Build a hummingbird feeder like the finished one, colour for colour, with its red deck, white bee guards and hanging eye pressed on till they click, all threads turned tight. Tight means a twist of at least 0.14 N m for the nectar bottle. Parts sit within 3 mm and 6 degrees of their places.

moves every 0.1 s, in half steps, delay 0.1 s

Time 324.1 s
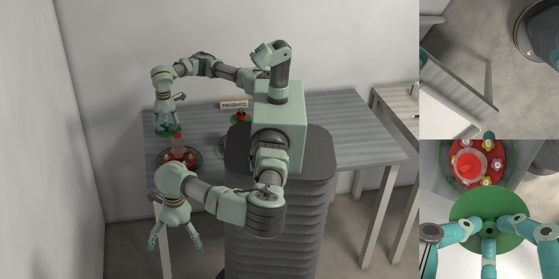C537 R450772627500600500509500400020t500483646i516509645m485508645e487731685 L471758470500600500511500599142t500582647i571459647m429459647e528691429

hold
hold
R503500502
R504500505
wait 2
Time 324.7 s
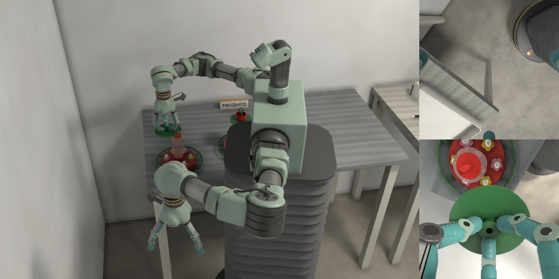C537 R450773628500600500509500400020t500483646i516509645m485508645e488731685 L471758470500600500511500599142t500582647i571459647m429459647e528691429

hold
hold
B501502495
B504506482
B508512463
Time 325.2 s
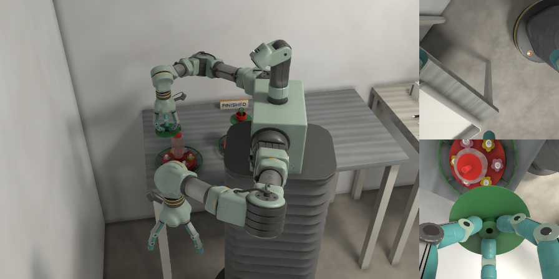C537 R450773628500600500509500400020t500483646i516509645m485508645e488731685 L471758470500600500511500599142t500582647i571459647m429459647e528691429

B512517447
B515520437
B516521436
B514519442
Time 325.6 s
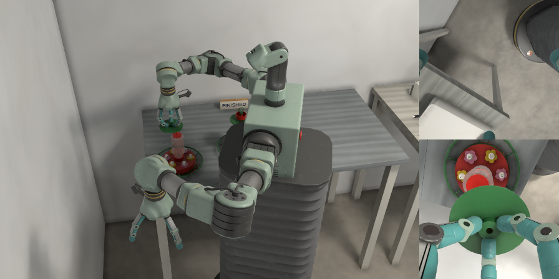C537 R454773637500600500496500400020t500483646i516509645m485508645e499731688 L454758477500600500524500597142t500582647i571459647m429459647e505691429

Rm512494494 B510514456
B506507475
hold
hold
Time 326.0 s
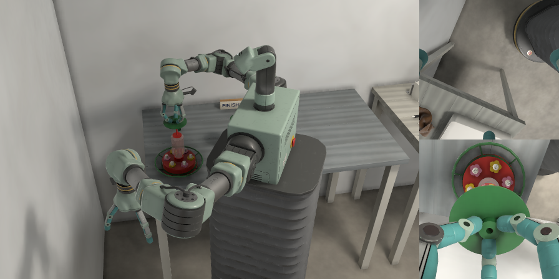C537 R457773643500600500484500401020t500483646i516509645m485509645e510731689 L437759485501600500536500593142t500582647i571459647m429459647e483691431

hold
hold
hold
hold
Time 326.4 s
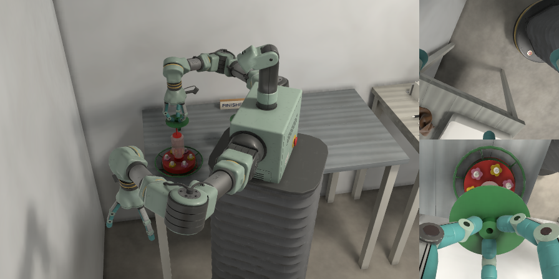C537 R459773644500600500483500401020t500483646i516509645m485509645e510731689 L439758486500600500536500593142t500582647i571459647m429459647e483691432

hold
hold
hold
hold
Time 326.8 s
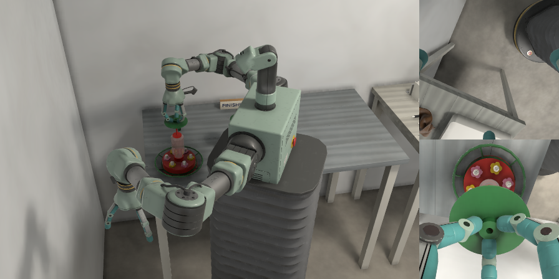C537 R458773644500600500483500401020t500483646i516509645m485509645e510731689 L438758486500600500536500593142t500582647i571459647m429459647e483691432

hold
hold
R502502501
R500518500
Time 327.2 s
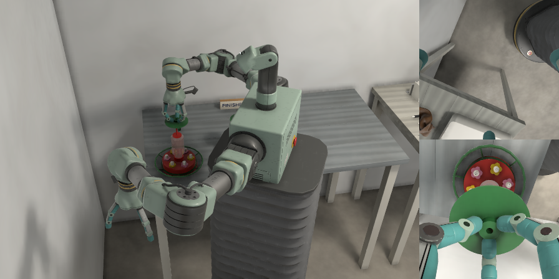C537 R458773644500600500483500401020t500483646i516509645m485509645e510731689 L438758486500600500536500593142t500582647i571459647m429459647e482691432

R500536500
R501540498
R503532500
R503520500
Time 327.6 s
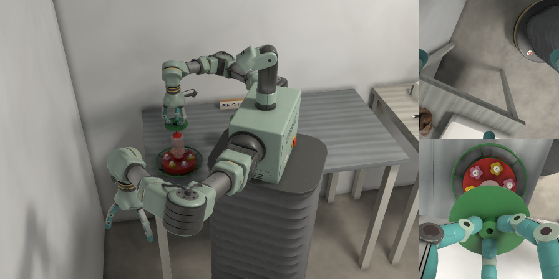C537 R458777644500600500483500401020t500483646i516509645m485509645e510734689 L438758486500600500536500593142t500582647i571459647m429459647e483691432

R502514501
hold
hold
hold
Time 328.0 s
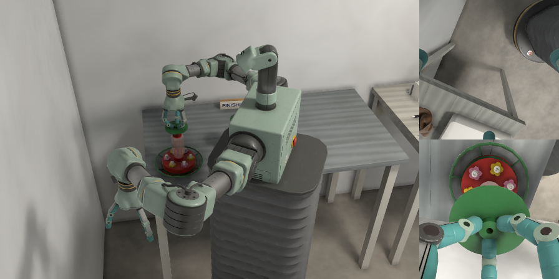C537 R458781644500600500483500401020t500483646i516509645m485509645e510736689 L438758486500600500536500593142t500582647i571459647m429459647e483691432

hold
R504512501
R503526500
R503540500i489492495m511493494
R502544501
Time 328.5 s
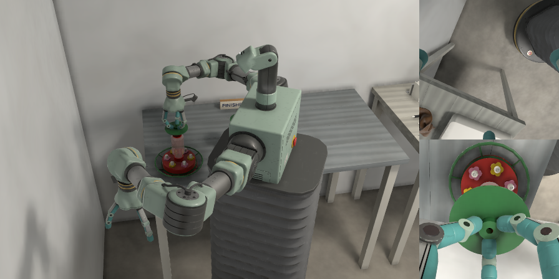C537 R458782644500600500483500401020t500483646i516509645m485509645e511737689 L438758486500600500536500593142t500582647i571459647m429459647e483691432

R504538501
R503526502
R504512501
hold
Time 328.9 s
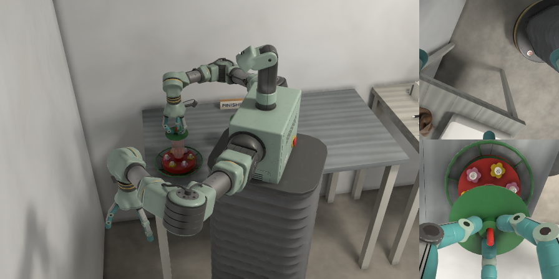C537 R458789644500600500483500401020t500482646i516509646m485509645e512741688 L438758486500600500536500593142t500582647i571459647m429459647e483691432

R503500500
hold
hold
Rt500505498i494496497m506496497
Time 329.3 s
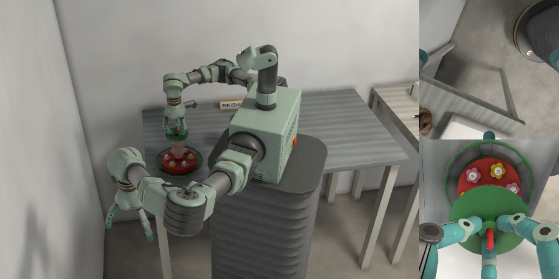C537 R458790644500600500483500401020t500482646i517509646m485509645e512742688 L438758486500600500536500593142t500582647i571459647m429459647e483691432

Rt500500501i499500500m501500500
Rt500498500i501501500m499501500
Rt500497500i502501500m498501500
Rt500496500i503502500m497502500
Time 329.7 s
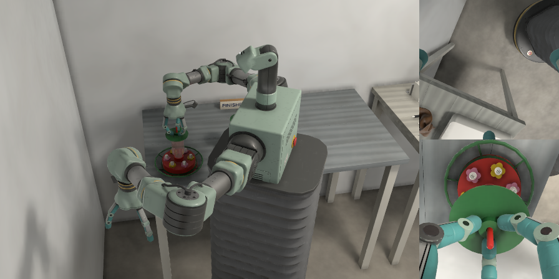C537 R458790644500600500483500401023t500481646i518510646m483510646e512742688 L438758486500600500536500593142t500582647i571459647m429459647e482691432

Rt500492500i507504500m493504500
Rt500490500i507504500m493504500
Rt500490500
Rt500494500
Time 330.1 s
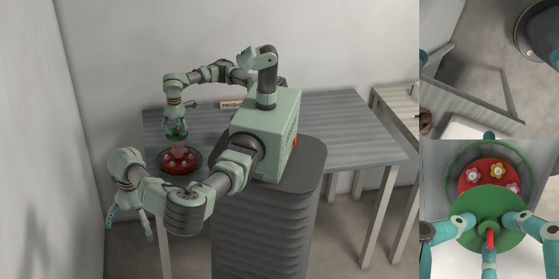C537 R458790644500600500483500401038t500472646i524513646m477513646e512742688 L438758486500600500536500593142t500582647i571459647m429459647e482691432

Rt500500501m498501501
R503492502
R503482502t500505499i494497498m506497498
R505462504t500511496i485492495m514492494
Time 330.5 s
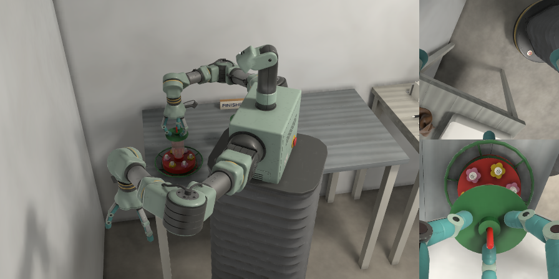C537 R458789644500600500483500401042t500470647i525514646m475514647e512742688 L438758486500600500536500593142t500582647i571459647m429459647e482691432

R508438506t500500499i501501501m499501500
R522426517t500497501i505503502
R542430530
R565448550
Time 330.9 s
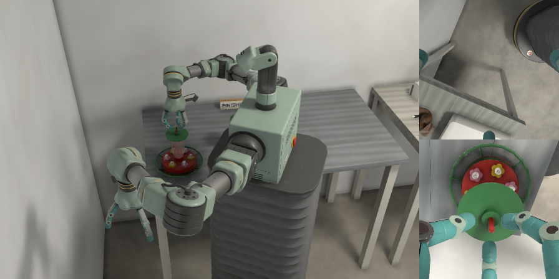C537 R459780645500600500483500401037t500472646i523513646m477513646e512737689 L438758486500600500536500593142t500582647i571459647m429459647e483691432

R587470567
R600490583
R608500589
R610506593
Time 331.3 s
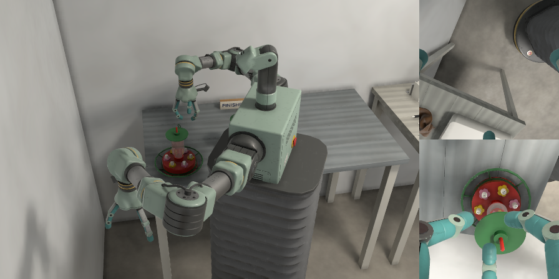C537 R472776656499600500483500401041t500471646i525514646m475515646e525732696 L438758486500600500536500593142t500582647i571459647m429459647e483691432

R611506591
R611506591
R611504589
R611506589
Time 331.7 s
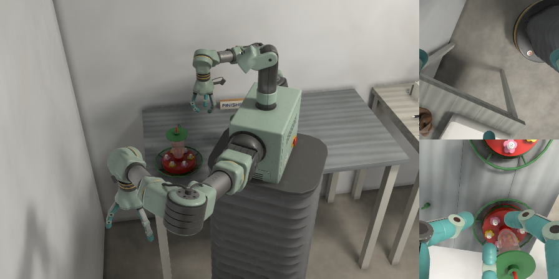C537 R490777671499600500483499401042t500471646i525514646m475515646e549730702 L438758486500600500536500593142t500582647i571459647m429459647e482691432

R612506587
R614514581
R615522577
R614536571
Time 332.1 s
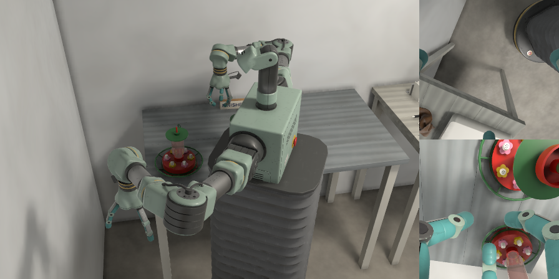C537 R508779685500600499483499401042t500471646i525514646m475515646e574725701 L438758486500600500536500593142t500582647i571459647m429459647e482691432

R614548565
R613558557
R615564551
R617566542
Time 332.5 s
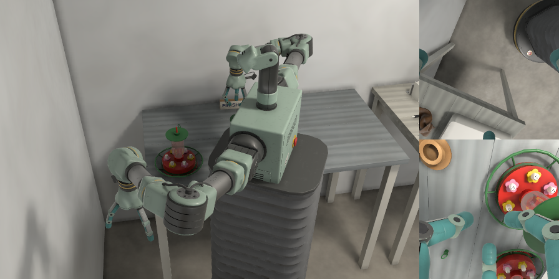C537 R526787696500600499483499401042t500471646i525514646m475515646e594717695 L438758486500600500536500593142t500582647i571459647m429459647e482691432

R619566536e573468455
R622566529
R622566522
R623568514
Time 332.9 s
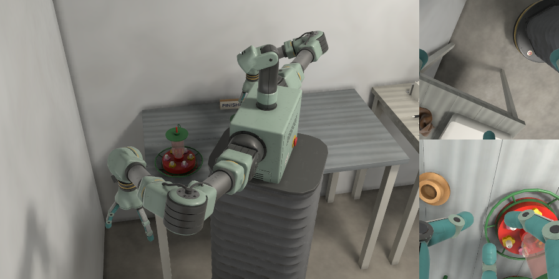C537 R545798702500600499483499401042t500471646i525514646m475515646e607711687 L438758486500600500536500593142t500582647i571459647m429459647e482691432

R623568504
R624568497
R624566490e541494463
R618564485e541500463
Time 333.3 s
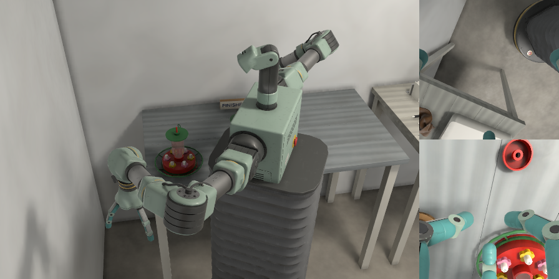C537 R565810703500600499483499401042t500471646i525514646m475515646e615707681 L438758486500600500536500593142t500582647i571459647m429459647e482691432

R609558481
R589548480
R565534485
R540520488
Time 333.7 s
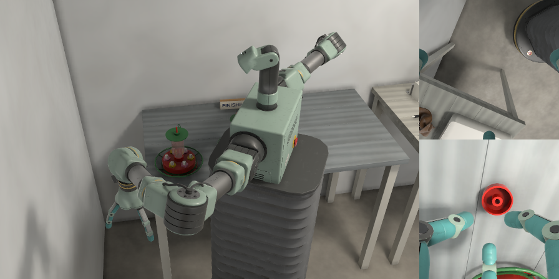C537 R582820700499600500483499401042t500471646i525514646m475515646e621708675 L438758486500600500536500593142t500582647i571459647m429459647e482691432

hold
hold
hold
hold
hold
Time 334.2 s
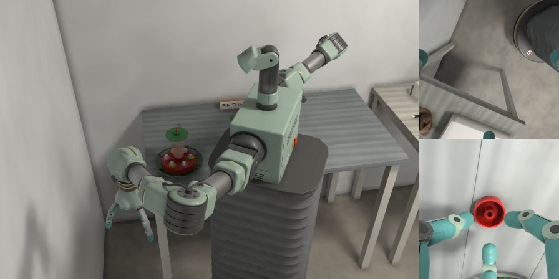C537 R585822699500600500483500401042t500471646i525514646m475515646e622708674 L438758486500600500536500593142t500582647i571459647m429459647e482691432

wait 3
R502520497t500491500i508505500m492504500
R502540497t500490500i509505500m491505500
R502556497
R501556498
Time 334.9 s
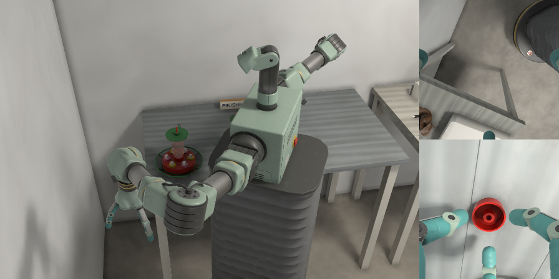C537 R586825699500600499483499401057t500463646i531518646m469518646e621709675 L438758486500600500536500593142t500582647i571459647m429459647e482691432

R503544500
R501528498
hold
hold
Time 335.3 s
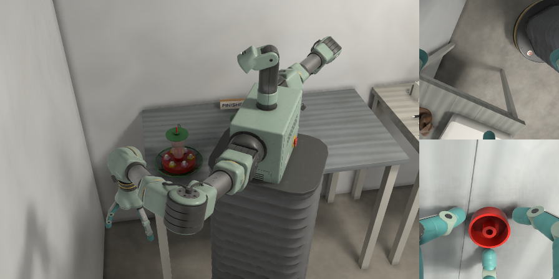C537 R586833699500600499483499401062t500461646i534519646m466520646e618714679 L438758486500600500536500593142t500582647i571459647m429459647e482691432

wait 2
R501498498
hold
Rt500508500i493496500m507496500
Rt500512500i490494500m510494500
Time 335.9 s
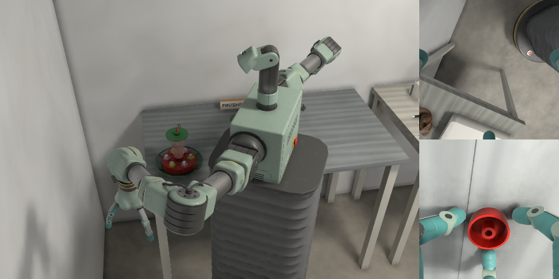C537 R586833699500600500483499401062t500461646i534519646m466520646e618714679 L438758486500600500536500593142t500582647i571459647m429459647e482691432

Rt500512500i490494500m510494500
Rt500502499i496498499m503498499
Rt500504498i493496497m507496497
Rt500508497i489494496m511494496
R501492498
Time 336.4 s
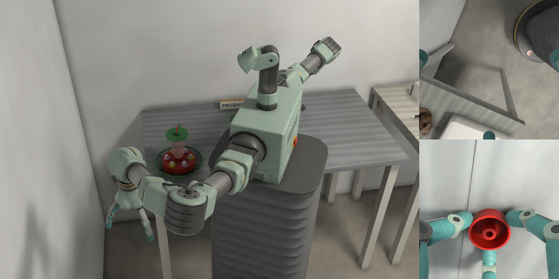C537 R586833699500600500483499401044t500470646i526515646m474515646e618714679 L438758486500600500536500593142t500582647i571459647m429459647e482691432

R500480500m510495497
R493462502t500507498
R479442504e516474482
R456428511m509494497
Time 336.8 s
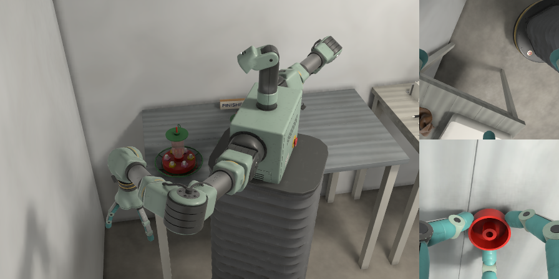C537 R585831699500600500483499401042t500472646i526514646m475515646e618713678 L438758486500600500536500593142t500582647i571459647m429459647e482691432

R428420515
R404422519
R386426520
R375428517
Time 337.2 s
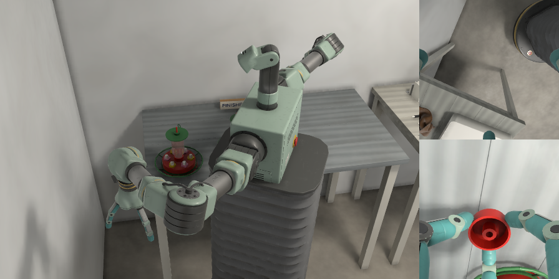C537 R576819701500600500483500401042t500471646i525514646m474515646e618709678 L438758486500600500536500593142t500582647i571459647m429459647e482690432

R372430512
R372430502e447522542
R372430495e444528543
R371430486e437534545
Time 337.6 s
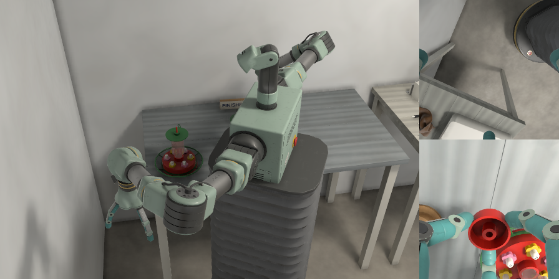C537 R555808704500600500483500401042t500471646i525514646m474515646e611710684 L438758486500600500536500593142t500582647i571459647m429459647e482690432

R372430479
R372430472
R374434463
R376440454
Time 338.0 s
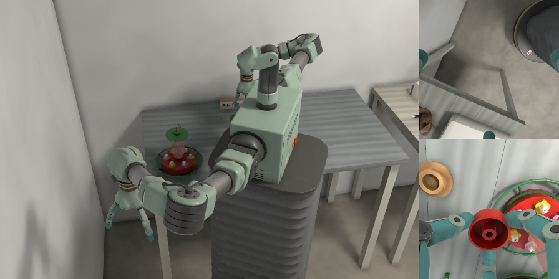C537 R534796701500600500483500401042t500471646i525514646m474515646e600715692 L438758486500600500536500593142t500582647i571459647m429459647e482690432

R378446446
R379456437
R378464428
R379470421
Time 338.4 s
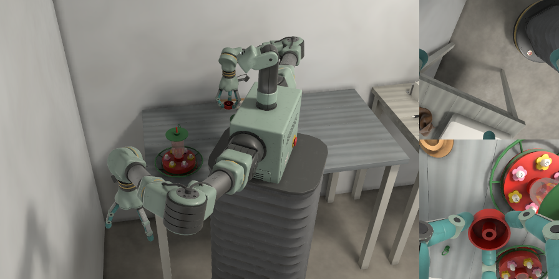C537 R513788693500600500483500401042t500471646i525514646m474515646e584722699 L438758486500600500536500593142t500582647i571459647m429459647e482690432

R383474416
R387474410
R391476405e347522498
R395474401e351512490
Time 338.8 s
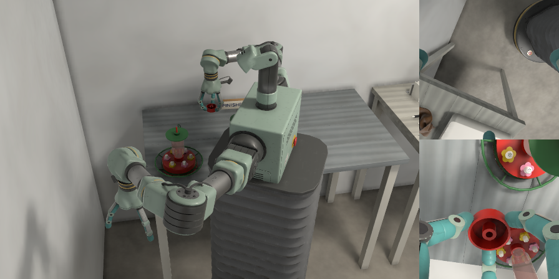C537 R494783680500600500483500401042t500471646i525514646m474514646e561730702 L438758486500600500536500593142t500582647i571459647m429459647e482691432

R397476397
R400474394
R401476393
R409476396
